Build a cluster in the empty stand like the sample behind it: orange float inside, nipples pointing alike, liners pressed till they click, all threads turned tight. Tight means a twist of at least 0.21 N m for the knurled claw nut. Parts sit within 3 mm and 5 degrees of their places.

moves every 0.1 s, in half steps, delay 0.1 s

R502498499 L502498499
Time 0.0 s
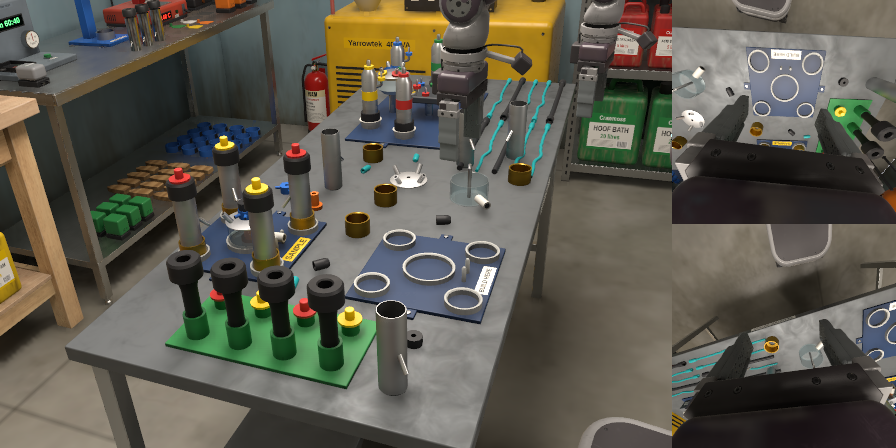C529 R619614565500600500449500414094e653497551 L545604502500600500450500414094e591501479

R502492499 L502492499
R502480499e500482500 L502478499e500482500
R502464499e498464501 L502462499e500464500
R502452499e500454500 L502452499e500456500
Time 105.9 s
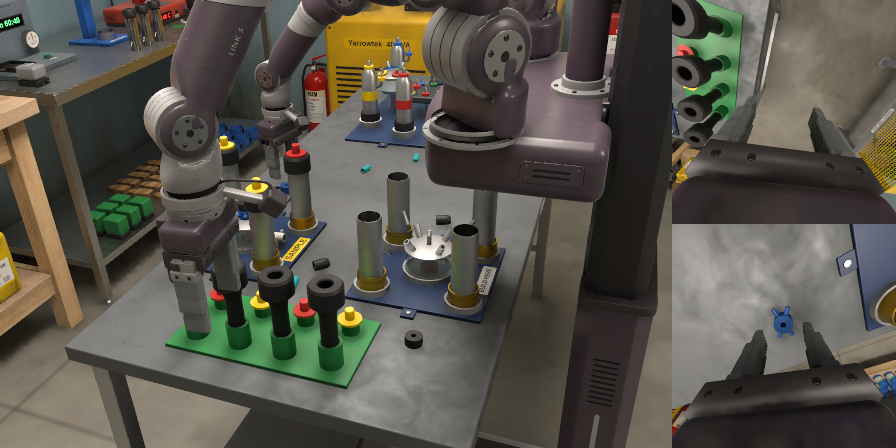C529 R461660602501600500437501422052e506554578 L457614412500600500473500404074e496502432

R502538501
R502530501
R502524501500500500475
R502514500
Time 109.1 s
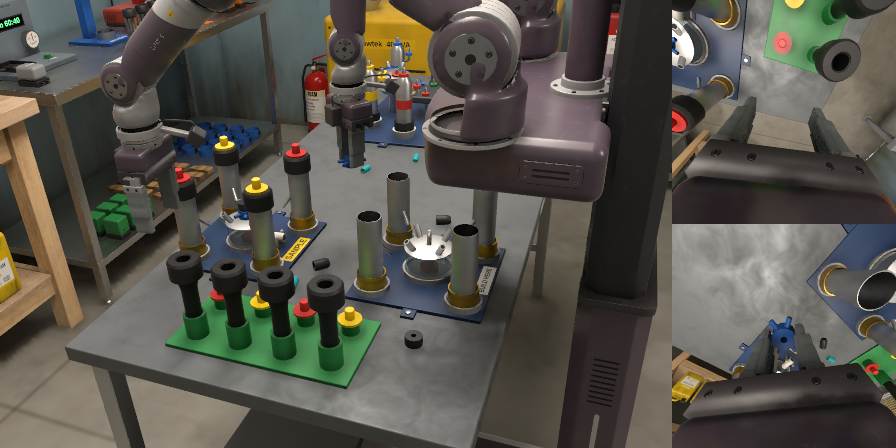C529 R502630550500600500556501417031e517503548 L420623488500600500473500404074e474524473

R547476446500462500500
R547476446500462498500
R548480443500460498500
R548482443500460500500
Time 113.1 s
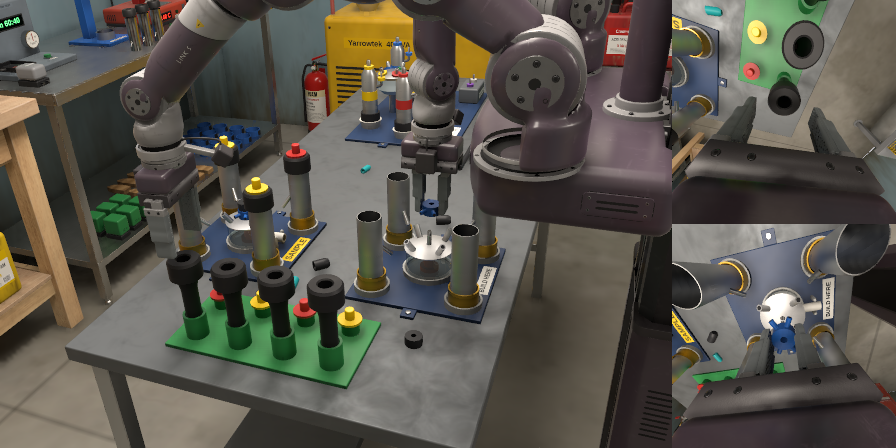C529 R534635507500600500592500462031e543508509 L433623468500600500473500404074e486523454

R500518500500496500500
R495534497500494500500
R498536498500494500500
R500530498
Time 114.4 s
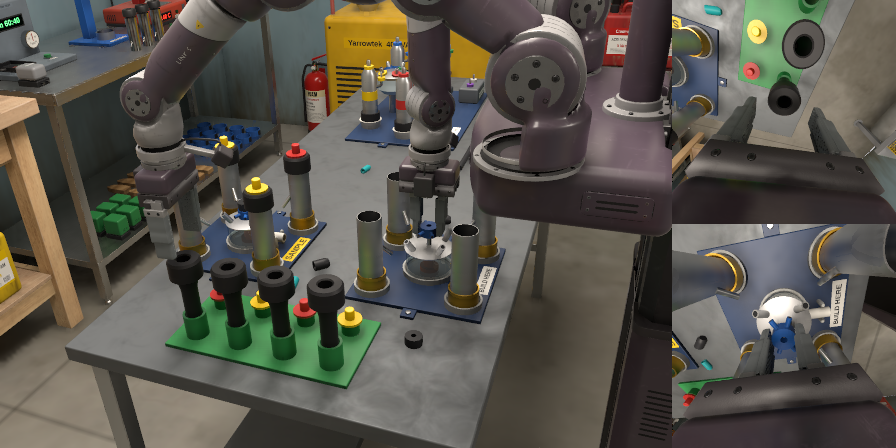C529 R533648506500600500594500465031e538521508 L433625468500600500473500404074e485526454

R502520502500498500511 L500532500
R502512502 L502528500
R502504500e489506498 L504524499500500500468
R502500500 L504514501
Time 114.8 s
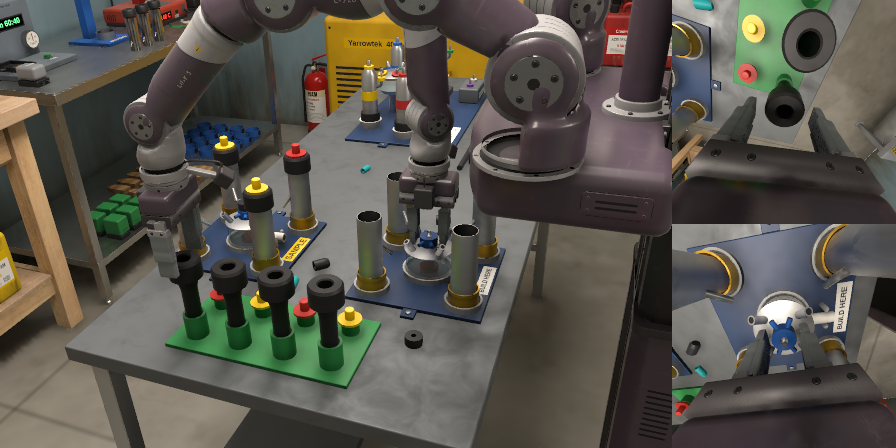C529 R533652506500600500594500466042e536524507 L432633468500600500473500404074e484531454

L502504502
hold
hold
hold
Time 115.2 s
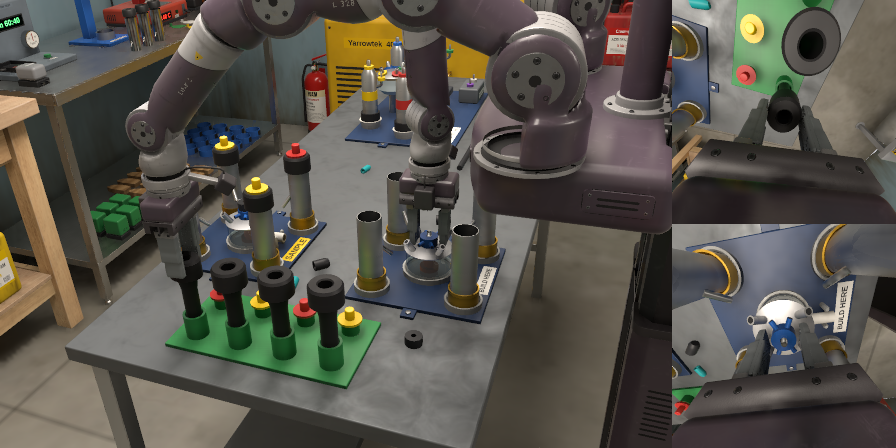C529 R533652506500600500594500466042e536524507 L432634468500600500473500404044e483532455

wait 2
R502472502 L502478500
R503444503500502500504e508446506 L502450500e504488499
R508418517500506500500 L502418502
R513404532500512500508 L509398502
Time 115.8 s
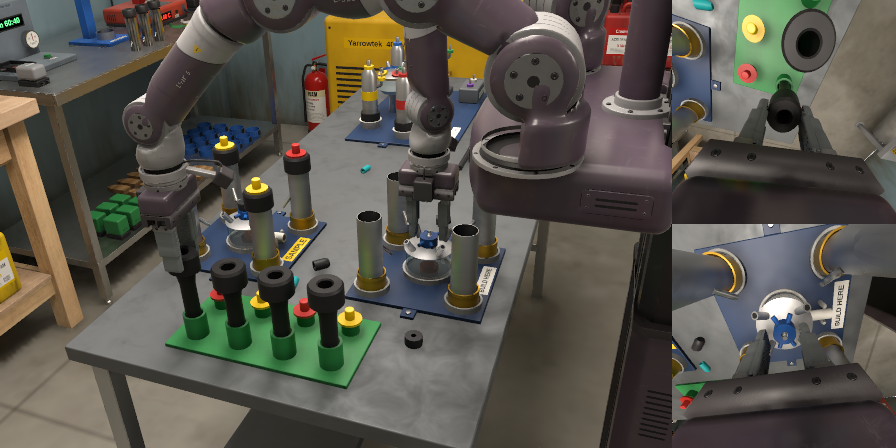C529 R533644507500600500594500465046e539514509 L432627468501600500473500404044e486526454

R518408553500520500500 L511390504
R523426573500528500506 L516390507500502500500
R524448589500534498500 L525396511
R526466599500538498507 L540404515500504500500
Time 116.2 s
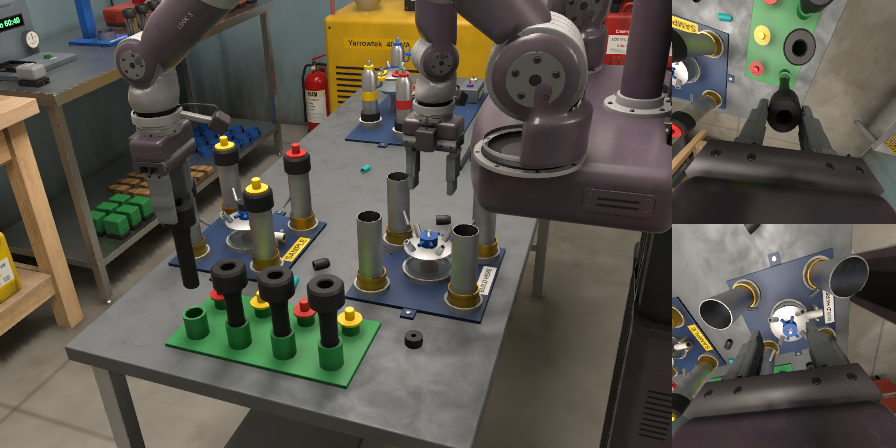C529 R536626519499600500587501450060e548498522 L435605469500600500473500404044e494511453

R527474603500540500500 L565428524500508500500
R529478602500540500506 L588456534500514498500
R530476604500540500500 L601476537500516498500
R530476606502540500507 L605486538500514498500
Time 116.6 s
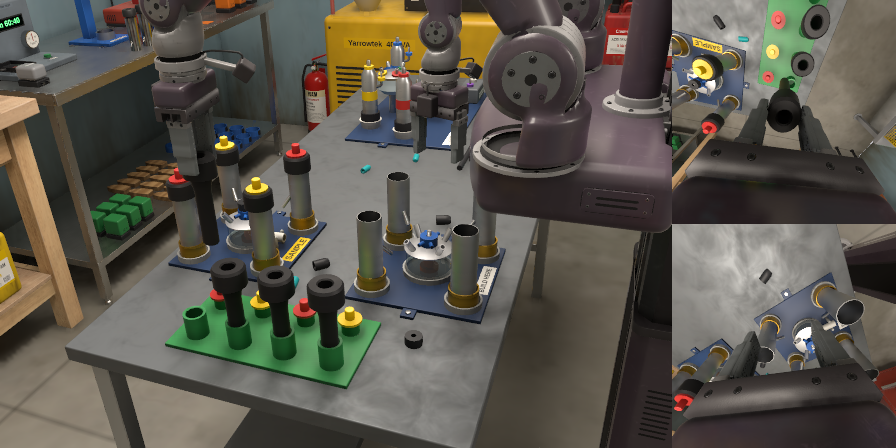C529 R541621541500600499568500427073e556494538 L449592474499600500466500406044e507498454

R530478606502540500500 L605492538500514498500
R530478604502540500506 L605492538500514498500
R530478604503540497500 L604492536500514498500
R530476604503540497506 L604492536500514498500
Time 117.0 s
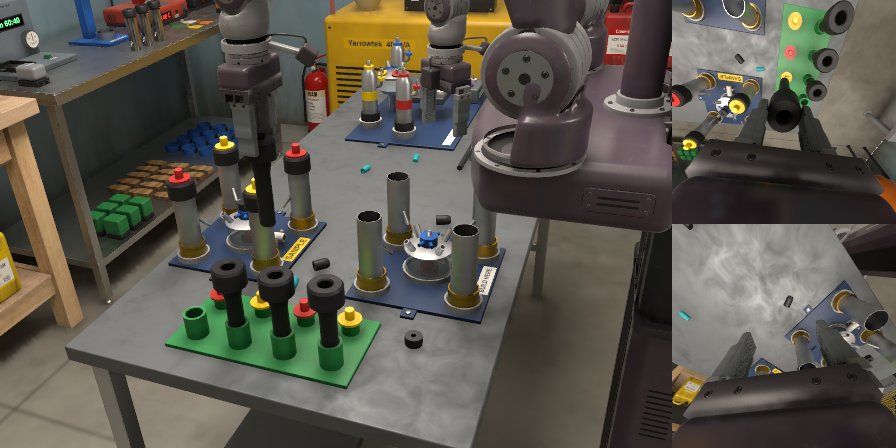C529 R547616563499600499544499410086e564492549 L471591482499600500456499410044e521491455

R529476602502540500500 L603492536502514498500
R528480596502538500500 L604492536502514498500
R520496571502528498500 L604492536500514498500
R512510542503516497500 L598496533500512498500
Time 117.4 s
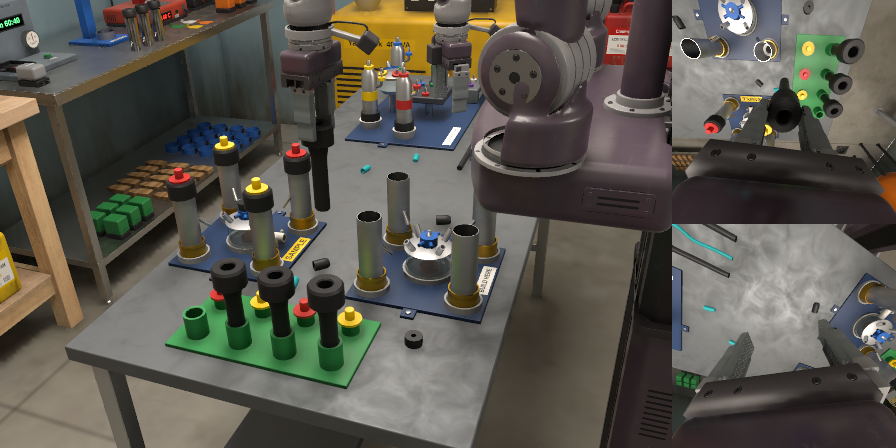C529 R553613584499600499518499402092e569492558 L493589491499600500447499415044e533487455

R506510519504508499500 L571506523502510498500
L543516511502506498500
L521512503
hold
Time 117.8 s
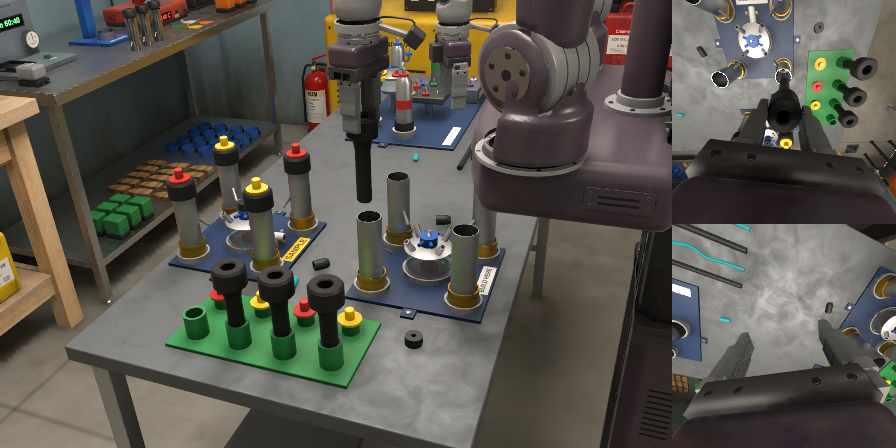C529 R554615588500600500513500401092e569494560 L506591495500600500443499418044e537487456

L502500498
hold
hold
hold
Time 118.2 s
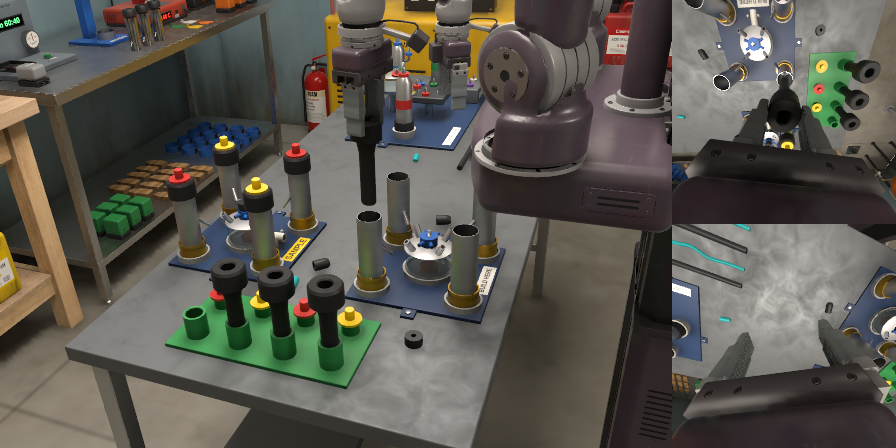C529 R554615588500600500513500401092e569494560 L506592495500600500443500418044e537487456

R501496496
L501498496
R499498496
hold
hold
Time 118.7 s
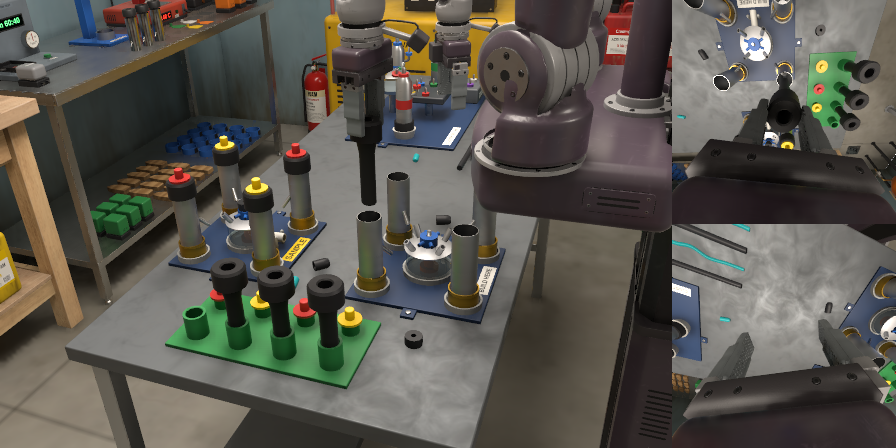C529 R554614587500600500513500401092e569494560 L506592495500600500443500418044e537487456

hold
L501506496
L501520496
L501528496
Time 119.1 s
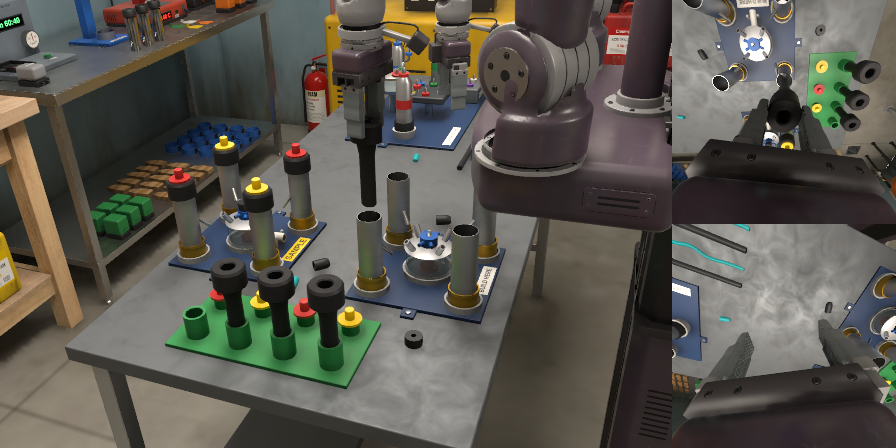C529 R554614587500600500513500401092e569494560 L506594495500600500442500418044e536488457

L499526496
L499522496
L502520498
L502514498
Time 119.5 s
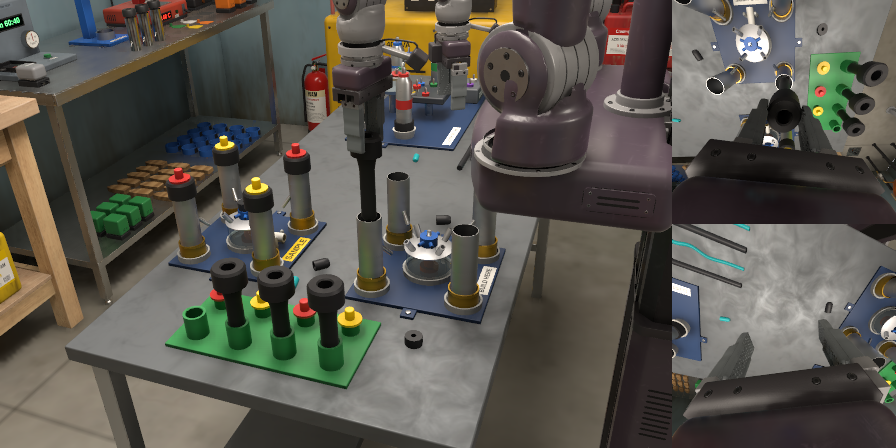C529 R554614587500600500513500401092e569494560 L506599495500600500443500418044e534490459

hold
hold
hold
L502508498
L502526498
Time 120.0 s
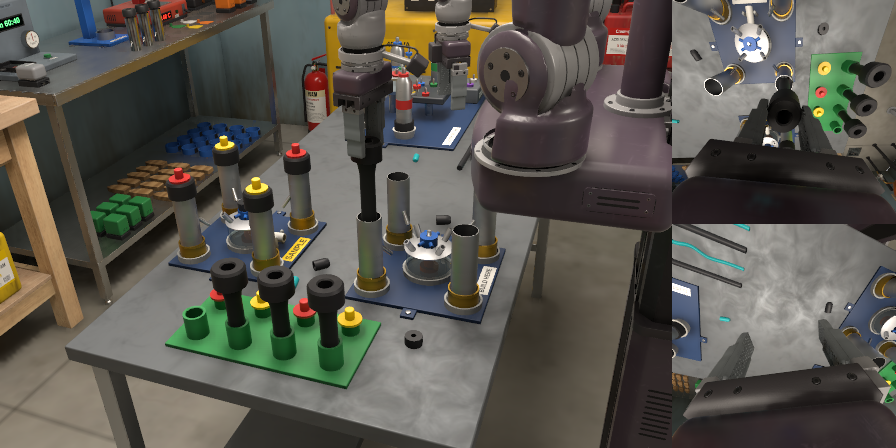C529 R554614587500600500513500401092e569494560 L506600495500600500443500418044e534491460

L502544498
L500558498
L500564498
L502566498
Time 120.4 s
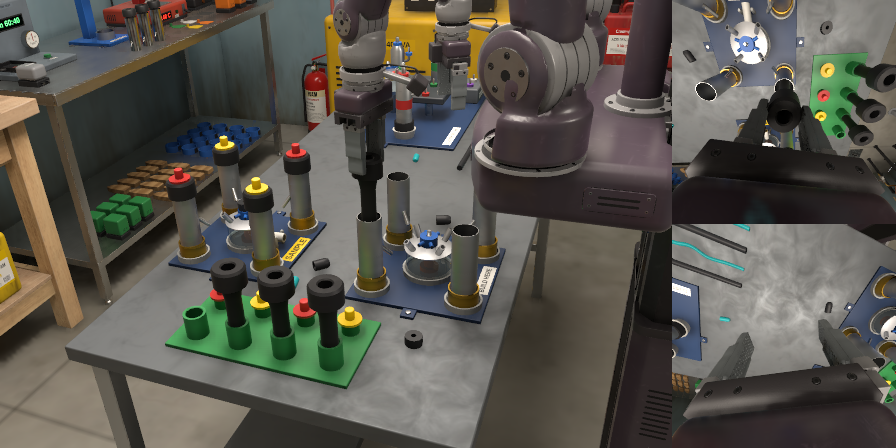C529 R554614587500600500513500401092e569494560 L506611495500600500443500418045e529497466

L502562498
L502556498
L502546498
L502532498
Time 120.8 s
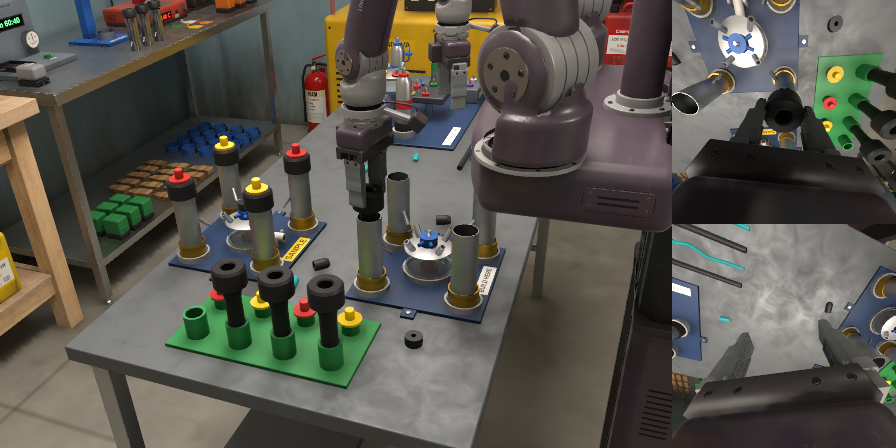C529 R554614587500600500513500401092e569494560 L506625495500600500443500418050e524505472

L502522498
L502514498
L502510498
L501512496
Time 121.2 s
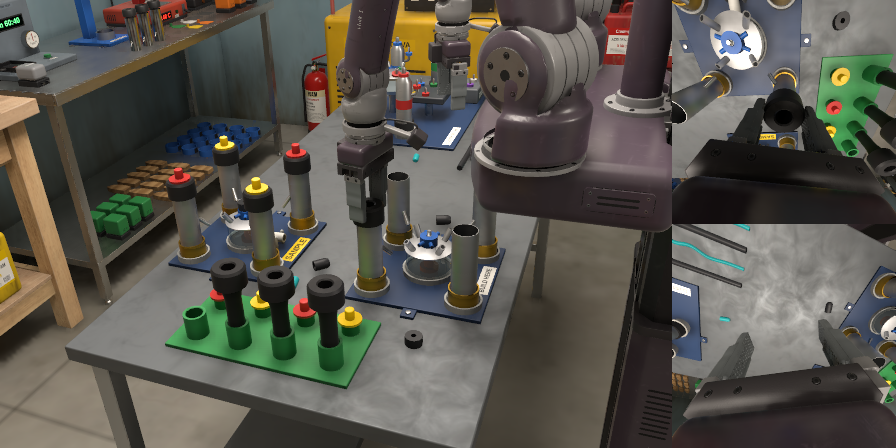C529 R554614587500600500513500401092e569494560 L506629495500600500443500418052e523508473

L501516496
L501518496
hold
L501518496
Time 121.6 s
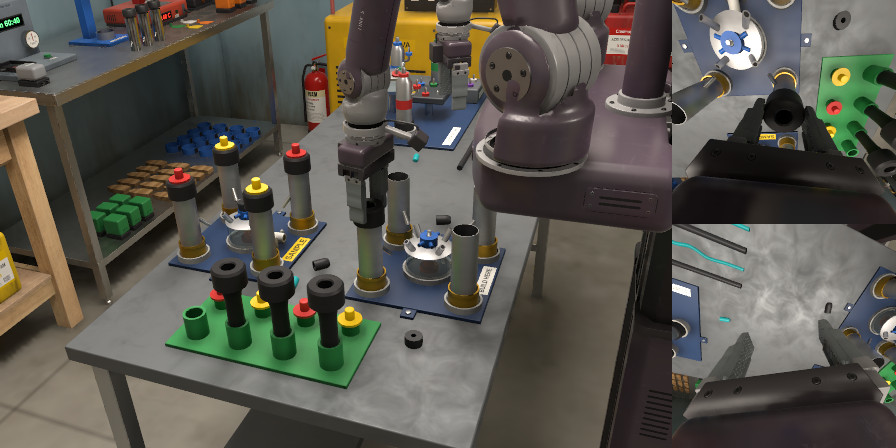C529 R554614587500600500513500401092e568494560 L506629495499600500443500418053e523508473

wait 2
L501508496
L501502496500502498510
L502500498500502498507
L502496498
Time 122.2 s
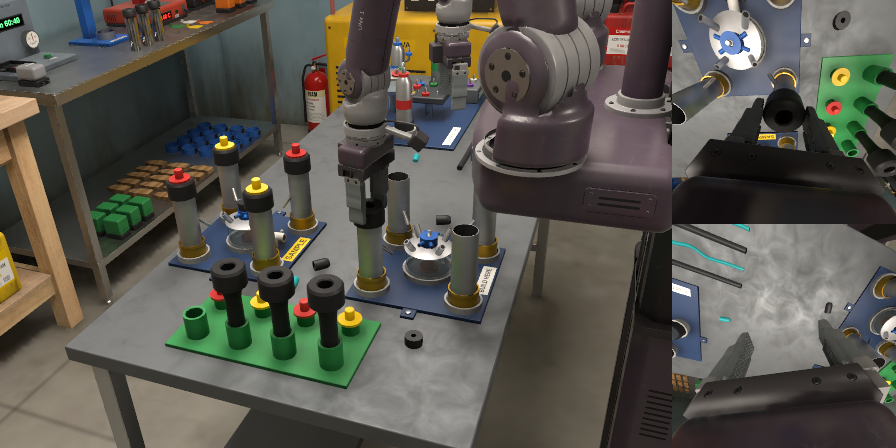C529 R554615587500600500513500401092e569494560 L506629495500600500442500419063e523508473

hold
hold
hold
R502498498
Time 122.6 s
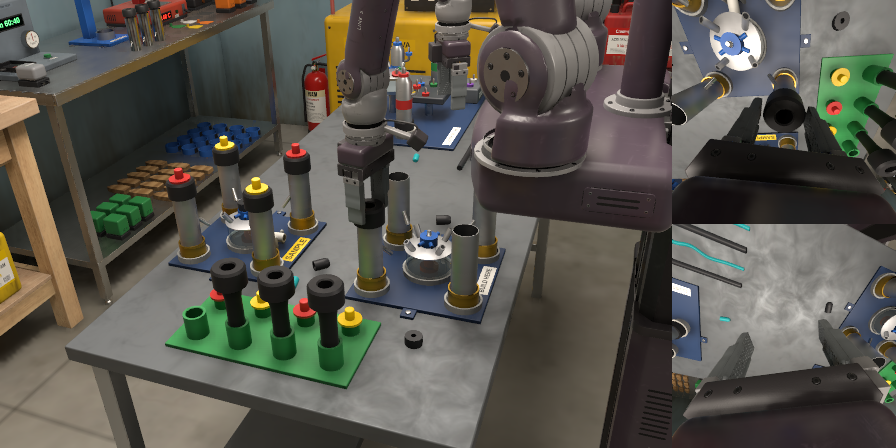C529 R554614587500600500513500401092e569494560 L506629495500600500442500419060e523508473

hold
hold
L500478498
L495456495500500500503
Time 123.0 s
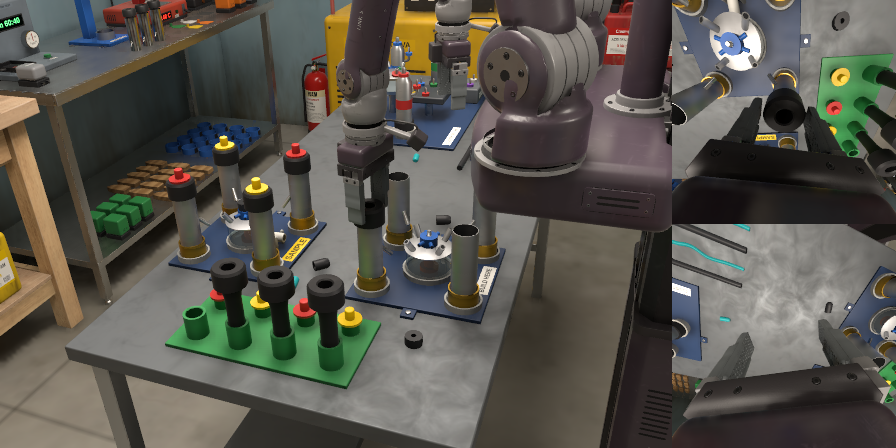C529 R554614587500600500513500401092e569494560 L505627495500600500442500419060e524506472

L475446479
L451452464500500500503
L432470452
L420492446
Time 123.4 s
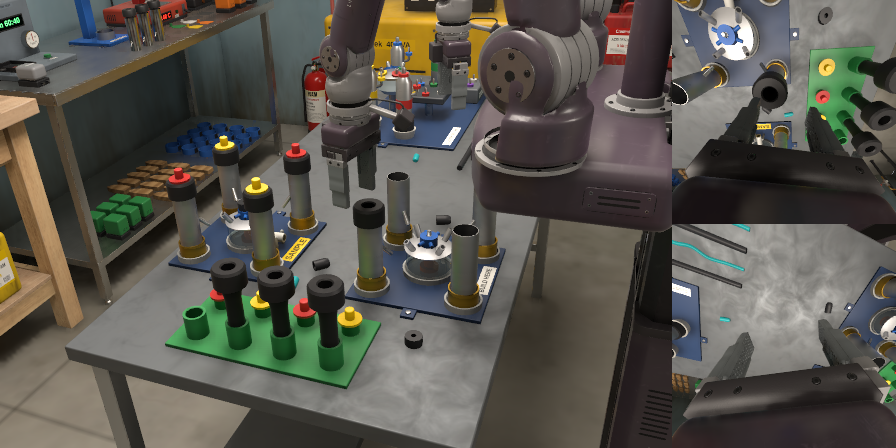C529 R554614587500600500513500401092e569494560 L496618489500600501442501419064e522500465

L415502443
L413504444498500502505
L415504443
L415504441
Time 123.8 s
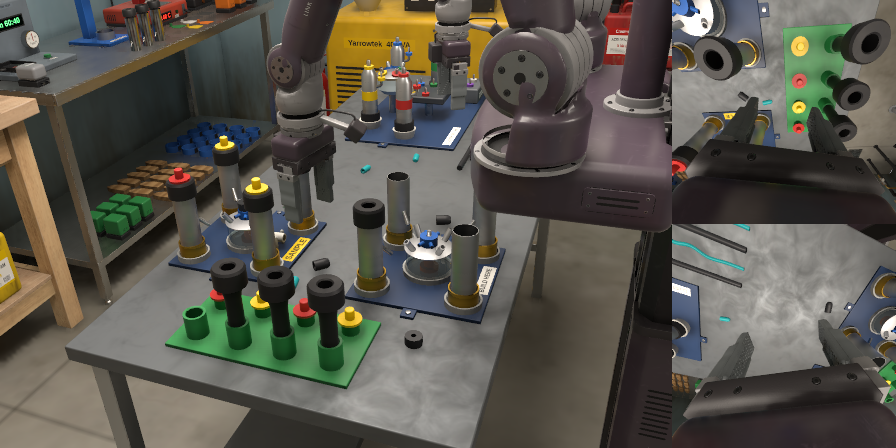C529 R554614587500600500513500401092e569494560 L478618477501600501442501419069e512503458

L415504441
L415504443498500502504
L417504443
L423504448
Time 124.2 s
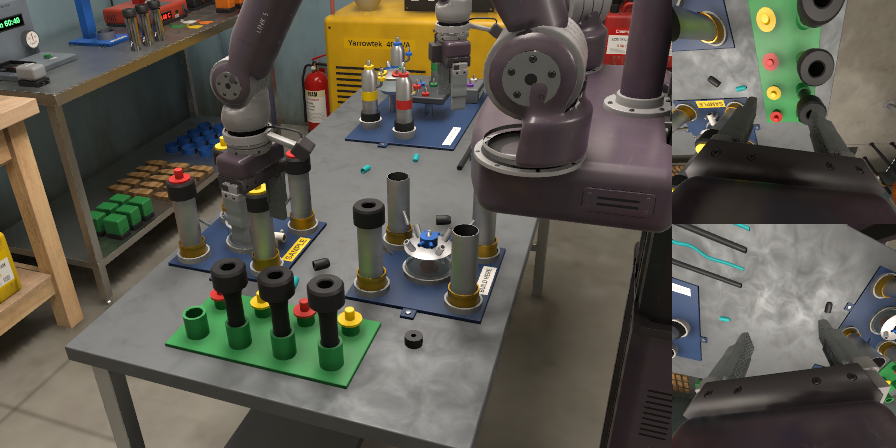C529 R554614587500600500513500401092e569494560 L460619466501600501442501419073e501508452

L444512461
L468522476
L485516489
hold
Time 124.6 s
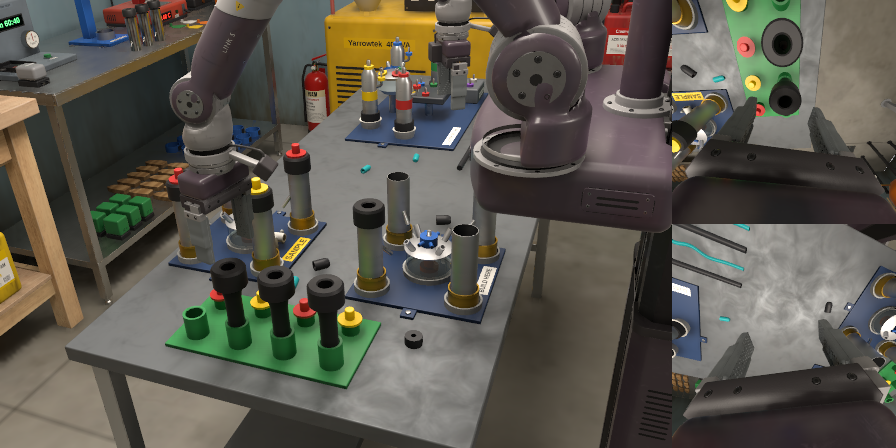C529 R554614587500600500513500401092e569493560 L451623460500600500442500419073e496513449

L502500500
hold
L502502500
L502518500
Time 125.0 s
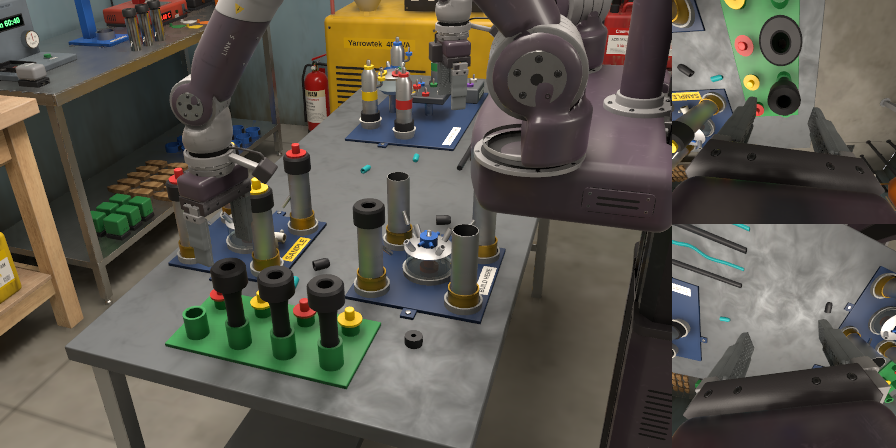C529 R554614587500600500513500401092e569493560 L451623460500600500442500419073e496513450

L502536500
L502538500
L500534498
L502528498
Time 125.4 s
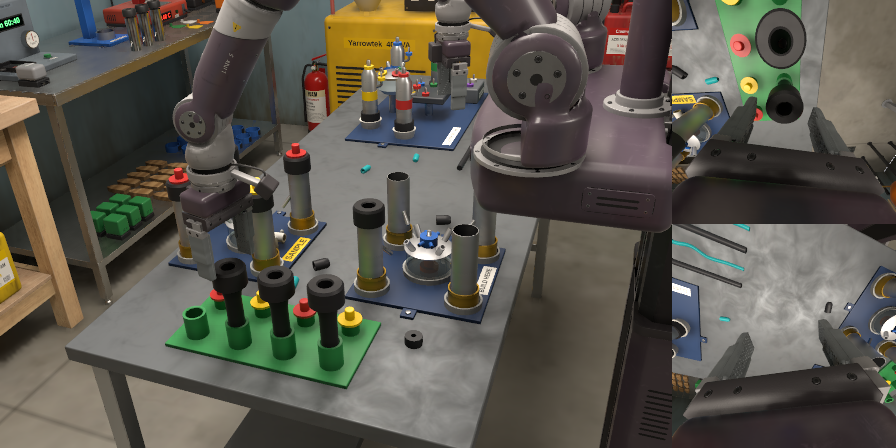C529 R554614587500600500513500401092e569493560 L451631460500600500442500419073e493519450

L502524498500500500469
L502514500
L502506500
hold
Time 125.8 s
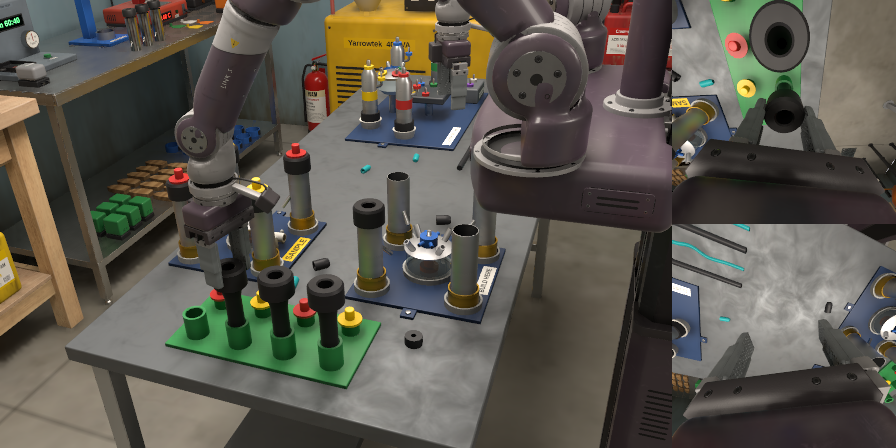C529 R554614587500600500513500401092e569493560 L451634460500600500442500419045e492521451

hold
hold
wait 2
L502476498
L502448498
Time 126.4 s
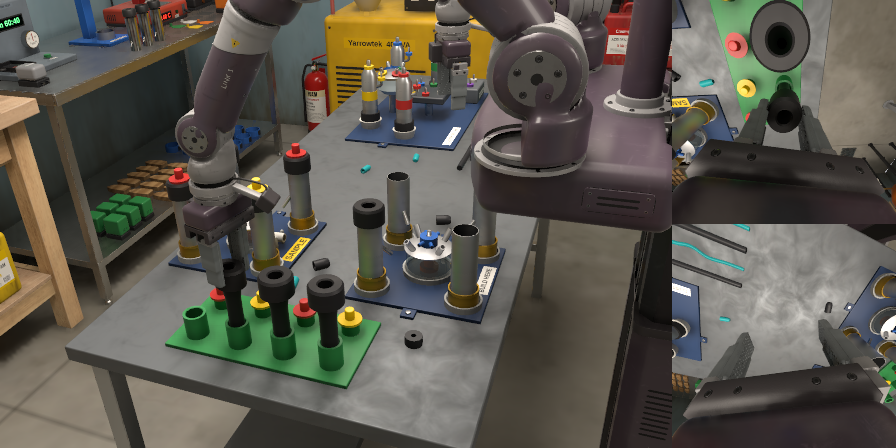C529 R554614587500600500513500401092e569494560 L451634460500600500442500419043e492520451

L502416500
L507398505
L519400529
L533416554
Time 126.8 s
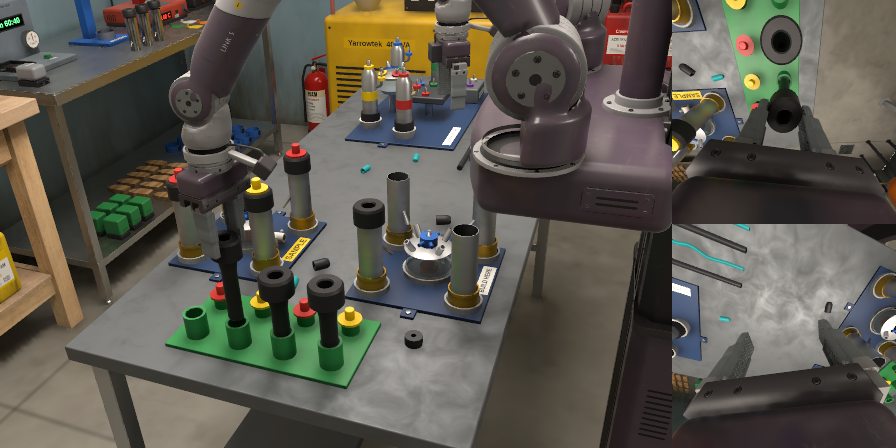C529 R554614587500600500513500401092e569493560 L452616461500600500442500419043e500507450

L546440576
L553460589
L558470592
L561470589
